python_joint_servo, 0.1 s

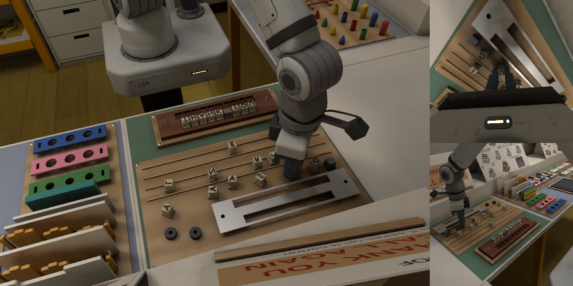R joints -21 36 98 0 46 -31, 583 197 831, 0 0 -100, 79 -62 0, 14. Torso joints 415. Camera 922 -12 1349, -64 13 -75, 27 96 -6
arm.servo_j([-0.361, 0.634, 1.707, 0.000, 0.805, -0.544])
arm.gripper.move(0.014)
torso.move(0.415)

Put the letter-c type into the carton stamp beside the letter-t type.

arm.servo_j([-0.361, 0.629, 1.705, 0.000, 0.812, -0.544])
arm.gripper.move(0.000)
